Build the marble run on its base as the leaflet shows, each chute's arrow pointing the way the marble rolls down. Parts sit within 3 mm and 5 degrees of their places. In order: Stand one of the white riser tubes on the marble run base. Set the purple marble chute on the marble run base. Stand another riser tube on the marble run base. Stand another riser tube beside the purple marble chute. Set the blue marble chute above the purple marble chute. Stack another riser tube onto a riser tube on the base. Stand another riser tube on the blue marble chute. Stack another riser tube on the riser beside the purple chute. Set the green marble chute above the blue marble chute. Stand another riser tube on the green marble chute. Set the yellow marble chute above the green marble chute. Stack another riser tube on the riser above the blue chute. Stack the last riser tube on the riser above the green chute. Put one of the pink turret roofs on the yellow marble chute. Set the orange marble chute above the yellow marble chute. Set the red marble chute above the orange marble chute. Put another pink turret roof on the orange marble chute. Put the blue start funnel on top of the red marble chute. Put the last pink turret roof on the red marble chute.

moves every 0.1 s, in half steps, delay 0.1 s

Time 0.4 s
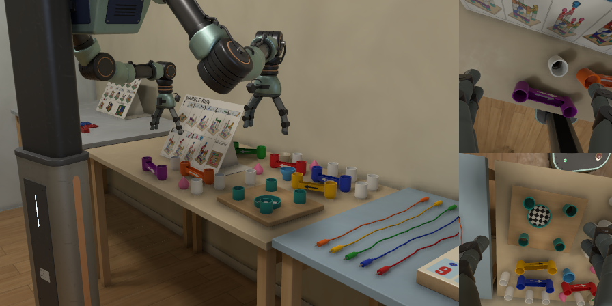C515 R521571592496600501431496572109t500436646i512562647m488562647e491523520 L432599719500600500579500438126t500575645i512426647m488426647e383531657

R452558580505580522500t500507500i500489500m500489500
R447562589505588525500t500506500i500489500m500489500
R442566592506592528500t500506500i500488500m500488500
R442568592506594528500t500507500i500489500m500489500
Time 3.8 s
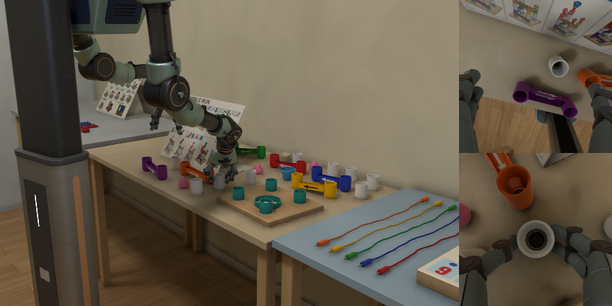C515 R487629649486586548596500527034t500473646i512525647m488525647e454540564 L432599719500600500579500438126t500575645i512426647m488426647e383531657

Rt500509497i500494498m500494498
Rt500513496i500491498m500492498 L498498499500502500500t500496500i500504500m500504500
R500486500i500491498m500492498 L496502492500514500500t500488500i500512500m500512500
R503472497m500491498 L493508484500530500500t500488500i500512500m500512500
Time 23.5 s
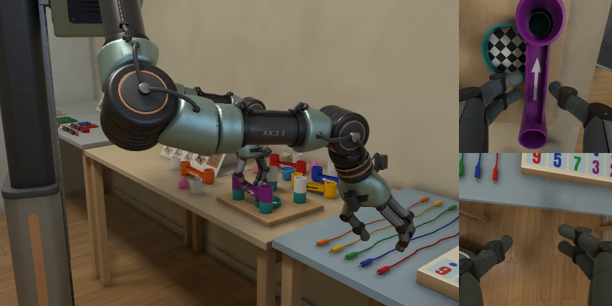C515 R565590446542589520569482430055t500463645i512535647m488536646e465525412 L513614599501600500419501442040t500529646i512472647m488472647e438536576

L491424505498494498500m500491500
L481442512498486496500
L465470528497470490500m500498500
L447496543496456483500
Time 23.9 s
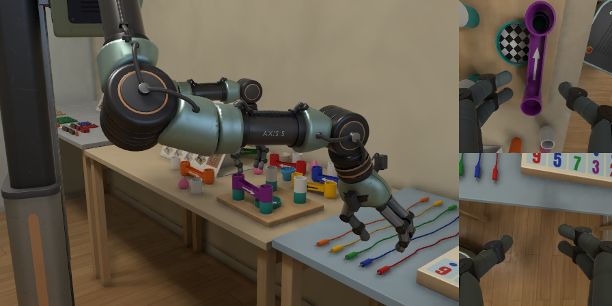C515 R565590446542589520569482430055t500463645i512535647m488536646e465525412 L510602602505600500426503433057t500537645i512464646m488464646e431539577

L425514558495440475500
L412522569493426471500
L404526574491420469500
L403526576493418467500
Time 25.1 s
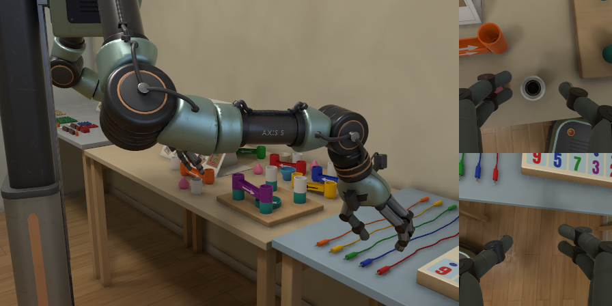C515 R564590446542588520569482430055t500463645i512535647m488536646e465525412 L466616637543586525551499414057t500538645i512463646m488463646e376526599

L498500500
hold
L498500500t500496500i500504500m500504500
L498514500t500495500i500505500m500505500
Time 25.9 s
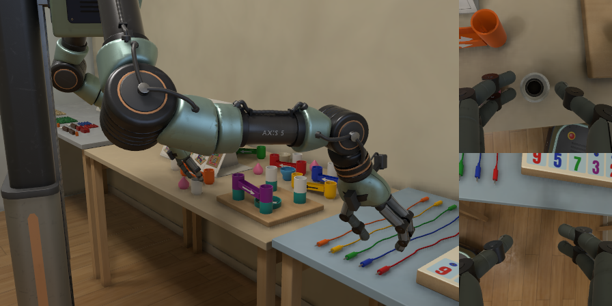C515 R564590446542588520569482430055t500463645i512535647m488536646e465525412 L466625637543587526551500414044t500531646i512470647m488470647e381531595

L498530500t500495500i500505500m500505500
L498516500t500495500i500505500m500505500
Lt500495500i500505500m500505500
Lt500499500i500501500m500501500
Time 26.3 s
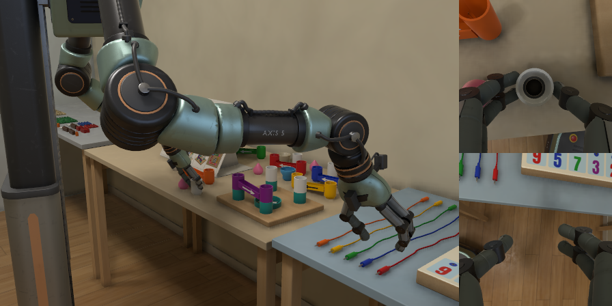C515 R564590446542588520569482430055t500463645i512535647m488536646e465525412 L467629637543587526551500414035t500526646i512474647m488475647e384532594

Lt500495498i500503499m500503499
Lt500491497i500506498m500506498
L498498500t500487496i500509498m500509498
L498496500i500509498
L498484500m500509498
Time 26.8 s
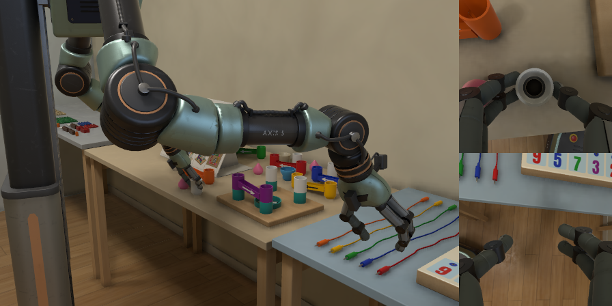C515 R565590446542589520569482430055t500463645i512535647m488536646e465525412 L467629637543587526551500414033t500525645i512475646m488475646e383532594

L498468500i500510498
L498442500
L500422498
L505416492500504500500
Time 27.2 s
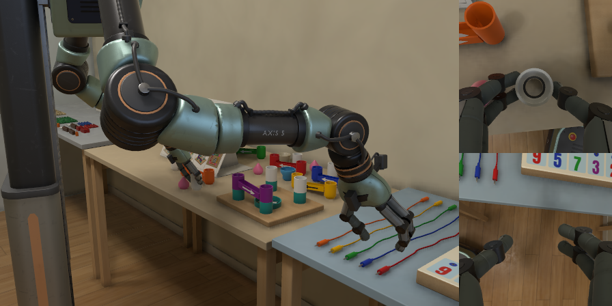C515 R565590446542589520569482430055t500463645i512535647m488536646e465525412 L466621637543587526551500414033t500525645i512475647m488475646e377528597

L512424483500508500500
L530444465500516500500
L548462445500526500500
L566470425500534498500
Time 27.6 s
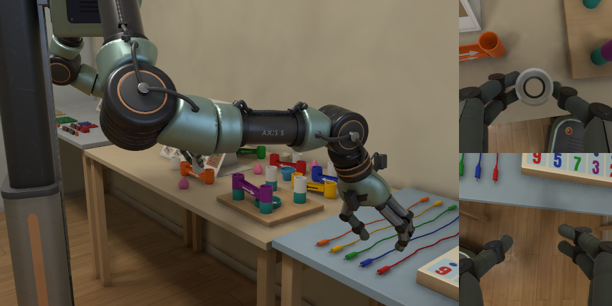C515 R564590446542588520569482430055t500463645i512535647m488536646e465525412 L471608632545587522544500410033t500525645i512475647m488475646e375526599

L578472412500540500500
L582474406500544500500
L582474406500544500500
L580474408498542500500
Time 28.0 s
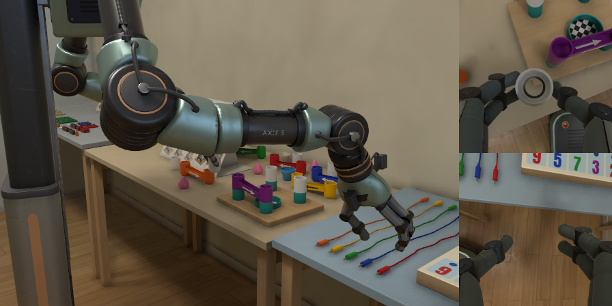C515 R565590446542589520569482430055t500463645i512535647m488536646e465525412 L487602614549587509517501401033t500525645i512475647m488475646e385535586

L580474410498542500500
L574476413500540500500
L569476421500538498500
L553482439500530500500
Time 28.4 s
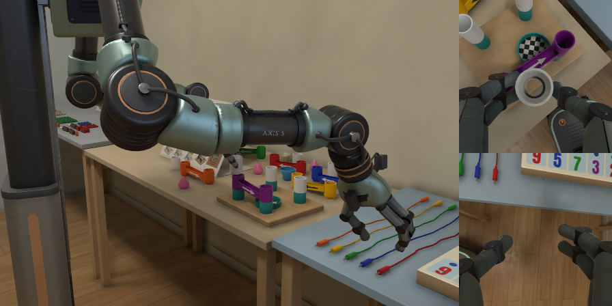C515 R565590446542589520569482430055t500463645i512535647m488536646e465525412 L504597595549587494488501401033t500525645i512475647m488475646e401540573

L534488461498520500500
L514494481
hold
hold
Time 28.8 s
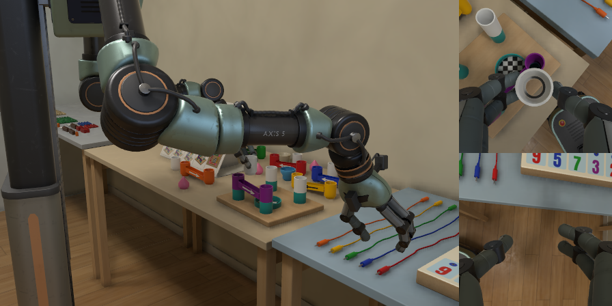C515 R565590446542589520569482430055t500463645i512535647m488536646e465525412 L511595587548587488476500403033t500525645i512475647m488475646e406541569

L498498502
L500498500
L512504497
L529510493
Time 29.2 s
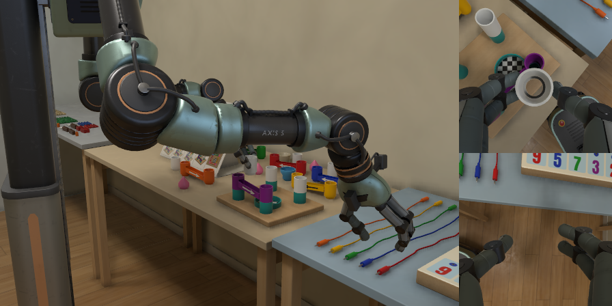C515 R564590446542588520569482430055t500463645i512535647m488536646e465525412 L511595587549587488476500403033t500525645i512475647m488475646e408541569

L545516491502500500500
L554522488
L543528491
L523530494
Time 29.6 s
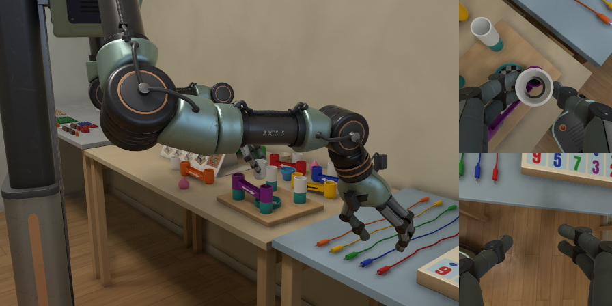C515 R565590446542589520569482430055t500463645i512535647m488536646e465525412 L520600585548587488476500403033t500525645i512475647m488475646e418541567

L504526498
L498520502
L496516502
L498514502
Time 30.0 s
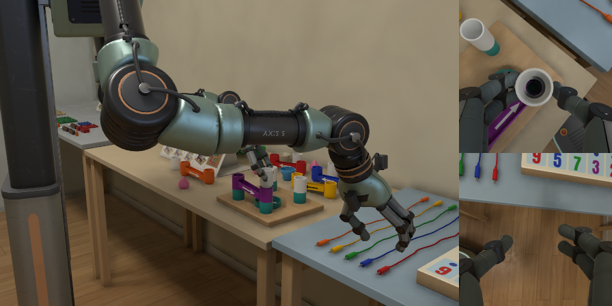C515 R564590446542588520569482430055t500463645i512535647m488536646e465525412 L522605584548587488476501403033t500525645i512475647m488475646e419541567

hold
hold
hold
hold
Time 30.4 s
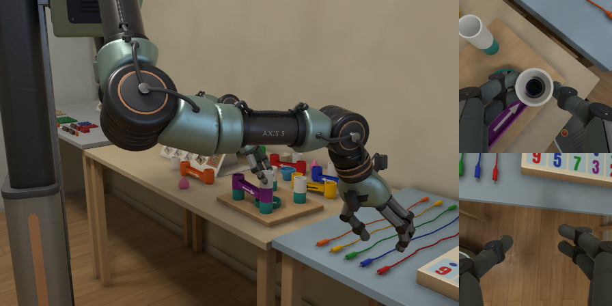C515 R565590446542588520569482430054t500464645i512535647m488535646e465525412 L522606584548587489476501403033t500525645i512475647m488475646e419541567

Rt500503500i500497500m500496500 Lt500492498i500507498m500507498
Rm500498500 L498498500t500497499i500503499m500502499
Ri500497500m500497500 L498496500t500501500i500499500m500499500
Rt500504500i500497500m500497500 L498494502t500502500i500498500m500498500
Rt500508499i500494499m500494499 L498484502t500503500i500497500m500497500
Rt500502500i500498500m500498500 L496474502t500504500i500496500m500496500
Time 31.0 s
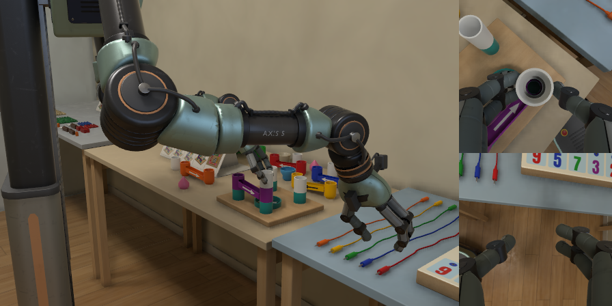C515 R565590446542588520569482430045t500469645i512531646m488531646e465525412 L522605584548587489476501403037t500527645i512473647m488473646e419541567

Rt500498500i500501500m500501500 L490462501500502498500t500511500i500490500m500490500
L482460500500504500500
L464476500500508500500t500507500
L443500502500512500500
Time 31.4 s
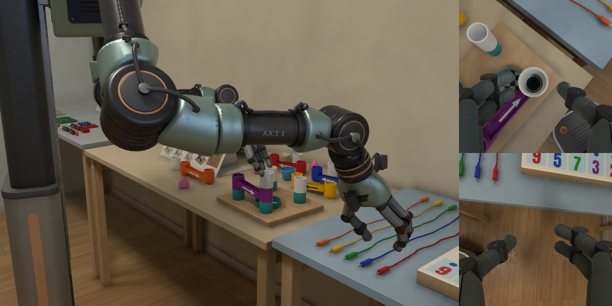C515 R565590446542588520569482430047t500467645i512532646m488532646e465525412 L519599584548587487473501404056t500537645i512464647m488465646e415541567

L415526503498516500500
L399538503498518500500
L389548502500520500500
L389546502500522500500
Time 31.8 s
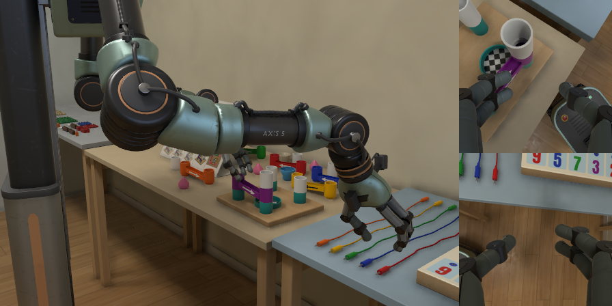C515 R564590446542588520569482430047t500467645i512532646m488532646e465525412 L500606584546587481461500408057t500538645i512463647m488464646e399540571

L391546500500522500500
L403540502500518500500
L426532500498514500500
L450522501498510500500
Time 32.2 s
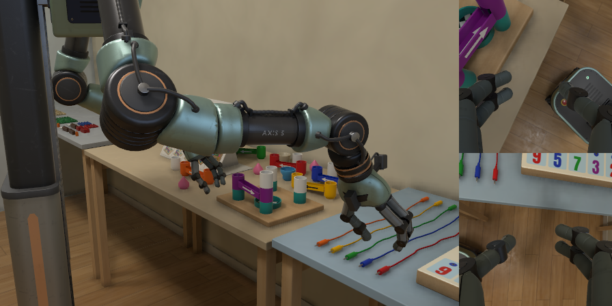C515 R564590446542588520569482430047t500467645i512532646m488532646e465525412 L480614584543587475449500414057t500538645i512463647m488464646e384536576

L476510501
hold
L498500500
hold
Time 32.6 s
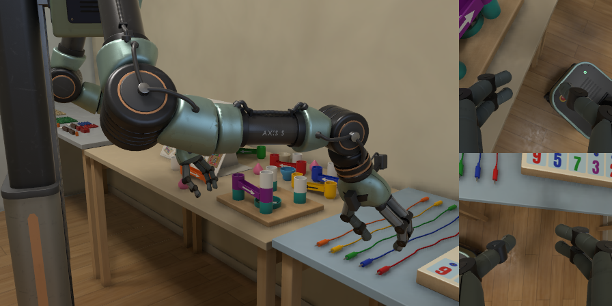C515 R565590446542588520569482430047t500467645i512532646m488532646e465525412 L477616584542587474448500415057t500538645i512463647m488464646e382535577

hold
hold
B502503504
L498498500 B508512516
B516525533
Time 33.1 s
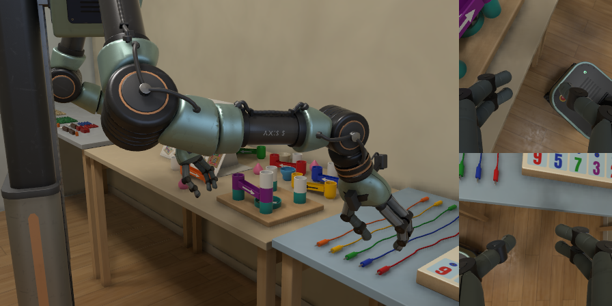C515 R566590450542588521571483431048t500467645i512532646m488532646e467525415 L476615587543587475449500414057t500538645i512463647m488464646e381535579

B523537549
B528546560
B531552566
B532553568
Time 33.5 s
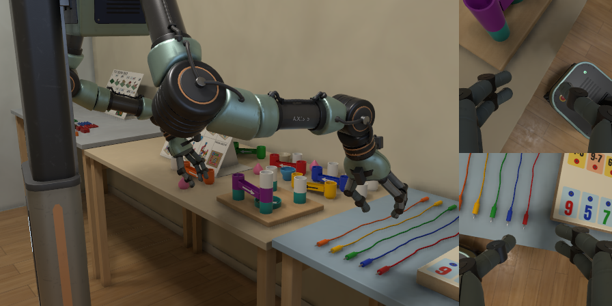C515 R578590497538588527581482444048t500467645i512532646m488532646e485525445 L467616617546587482464500407057t500538645i512463647m488464646e374535593

B529549564
B524541555
B518530540
B510516523
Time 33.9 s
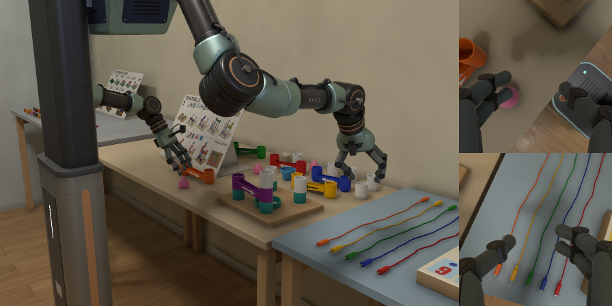C515 R581590544533589532589482457048t500467645i512532646m488532646e498525477 L452616645549586489479499402057t500538645i512463647m488464646e365535605

B506506510
B510504510
B523508519
B536514530
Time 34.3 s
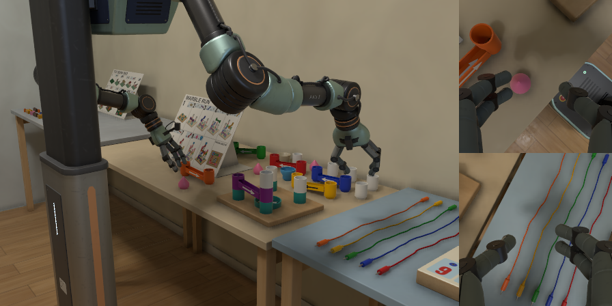C515 R583590552532588535590482461048t500467645i512532646m488532646e503525486 L450615648549587492483501401057t500538645i512463647m488464646e365535609

B547519539
B555523546
B560526551
B562528554
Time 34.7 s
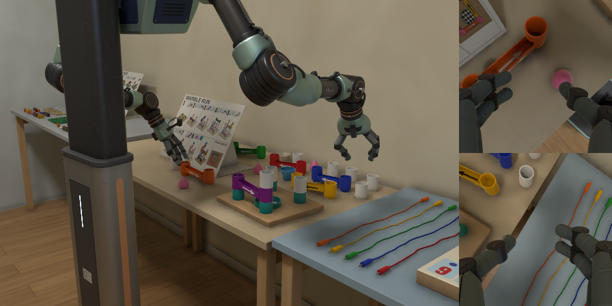C515 R593590597527588538595482473048t500467645i512532646m488532646e522525518 L449616675550587498496500400057t500538645i512463647m488464646e370535623

B558526552
B555524549
B549521543
B542518537
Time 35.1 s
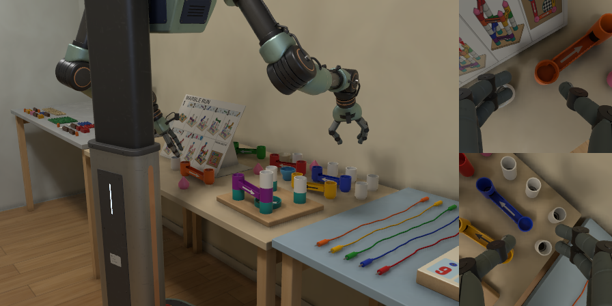C515 R596590644522589541597482486048t500467645i512532646m488532646e537525556 L443616701550587504510500400057t500538645i512463647m488464646e371535637

B531513528
B520508517
hold
hold
